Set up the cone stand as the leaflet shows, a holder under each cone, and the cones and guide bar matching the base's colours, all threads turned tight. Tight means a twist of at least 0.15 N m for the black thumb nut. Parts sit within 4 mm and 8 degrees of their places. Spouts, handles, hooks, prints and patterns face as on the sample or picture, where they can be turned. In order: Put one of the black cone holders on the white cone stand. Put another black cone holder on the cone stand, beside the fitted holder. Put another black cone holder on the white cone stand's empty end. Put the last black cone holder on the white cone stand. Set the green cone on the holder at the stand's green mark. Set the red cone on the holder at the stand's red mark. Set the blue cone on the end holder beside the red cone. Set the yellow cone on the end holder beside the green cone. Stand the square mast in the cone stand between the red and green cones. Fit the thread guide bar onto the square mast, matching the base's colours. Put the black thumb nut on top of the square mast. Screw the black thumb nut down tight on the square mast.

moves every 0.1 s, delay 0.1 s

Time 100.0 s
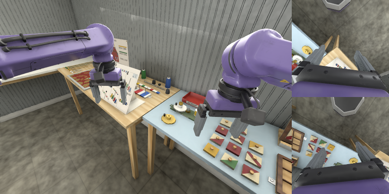C533 R549568307500600500400500507094e611532253 L465567346500600500400500507094e421519275 E504533

hold
R500498500 L500498500
R500493500e500493500 L500493500e500493500
R500485500e500485500 L500485500e500485500
R500477500e500477500 L500477500e500477500
R500470499e499472499 L500470499e501473499
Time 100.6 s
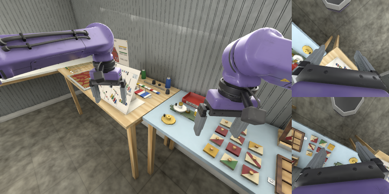C533 R550567307500600500400500507094e611531253 L465566346500600500400500507094e421518275 E504533

R500467499e498470499 L500467499e502472499
R500469500e499471499 L500469500e501472499
R500472500e500473500 L500472500e500473500
R500474500e500474500 L500474500e500473500
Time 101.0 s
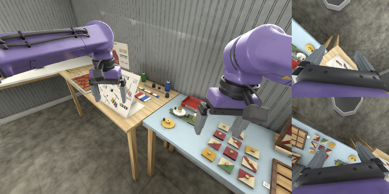C533 R549566307500600500400500507094e610530253 L465565346500600500400500507094e421518275 E504533

R500475500e500474500 L500475500e500474500
R500475500e500474500 L500475500e500474500
R500474500e500474500 L500474500e500474500
R500474500e500474500 L500474500e500474500
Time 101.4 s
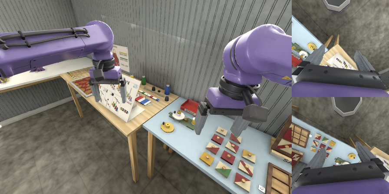C533 R550566307500600500400500507094e610530253 L465565346500600500400500507094e421518275 E504533

R500474500e500474500 L500474500e499474500
R500475500e500474500 L500475500e499474500
R500478500e502476501 L500478500e498474501
R500484500e502481502 L500484500e498479501
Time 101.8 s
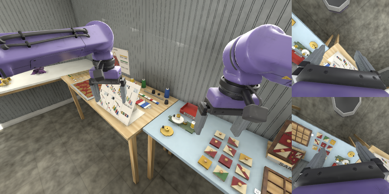C533 R550566307500600500400500507094e610531253 L465565346500600500400500507094e421518275 E504533

hold
hold
hold
hold
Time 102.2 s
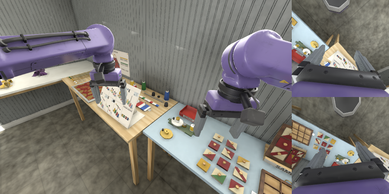C533 R550568307500600500400500507094e611532253 L465567346500600500400500507094e421519275 E504533

hold
B500500501
B502500504
B504500511
B507500519
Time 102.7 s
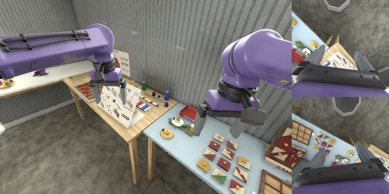C533 R549568307500600500400500507094e611532254 L465567346500600500400500507094e421519276 E504533

R499500501 L499500501 B509500527
L498500501 B512500534
L498500500 B514501541
B516501547
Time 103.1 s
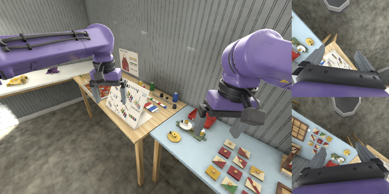C533 R549568307500600500400500507094e611532253 L465567346500600500400500507094e421519275 E504533

R499500501 B518501553
L499500500 B521501558
B523501564
R499500501 B524502569
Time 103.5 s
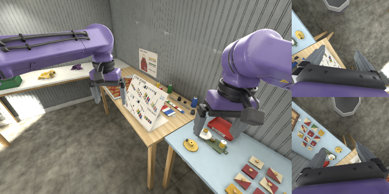C533 R549568307500600500400500507094e611532254 L465567346500600500400500507094e420519275 E504533

B526502574
R498499500 L498500500 B527502577
B529502579
L499500500 B529502584
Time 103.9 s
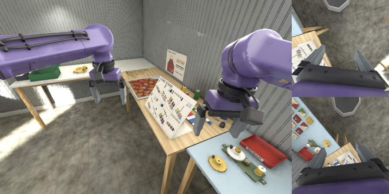C533 R549568307500600500400500507094e610532253 L465567346500600500400500507094e420519275 E504533

B531503587
R499500500 B531503588
B532503588
B531503587
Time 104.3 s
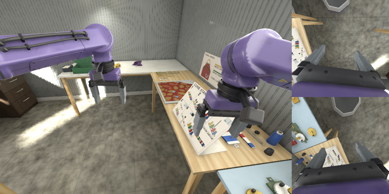C533 R549568307500600500400500507094e611532253 L465567346500600500400500507094e420519275 E504533

B531503589
L499499499 B531503588
B531503586
B530503584
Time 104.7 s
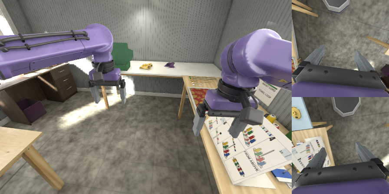C533 R549568307500600500400500507094e610532253 L465567346500600500400500507094e420519275 E504533

B529503581
B528503578
B526502574
B525502570
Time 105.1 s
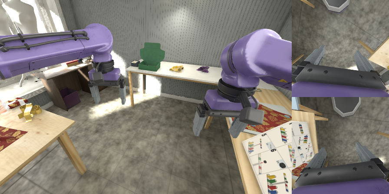C533 R549568307500600500400500507094e611532253 L465567346500600500400500507094e420519275 E504533

L501500499 B523502566
B522502562
B519502556
B517502549
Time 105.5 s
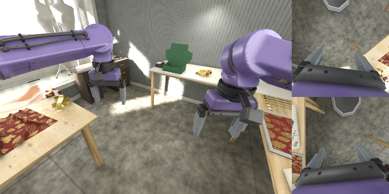C533 R549568307500600500400500507094e611532253 L465567346500600500400500507094e420519275 E504533

B515502543
R501499498 L501499499 B513501537
B510501530
R501500499 B508501523
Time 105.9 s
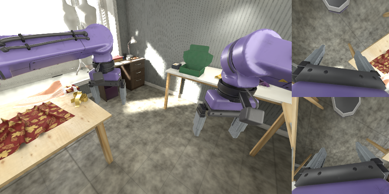C533 R549568307500600500400500507094e611532253 L465567346500600500400500507094e421519275 E504533

L501499499 B505501517
R501500498 L501499499 B503501510
B501501503
B503501497
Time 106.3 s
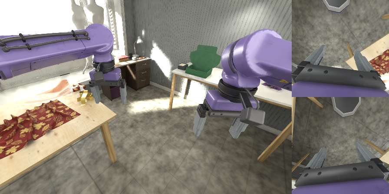C533 R549568307500600500400500507094e611532253 L465567346500600500400500507094e421519275 E504533

B507501491
B511501484
B515501476
R501501502 L501501502 B518501469
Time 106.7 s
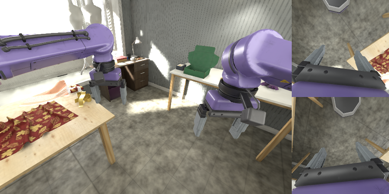C533 R549568307500600500400500507094e611532254 L465567346500600500400500507094e421519274 E504533

B522500463
L502500500 B526500455
R501500500 B529499449
B532499443
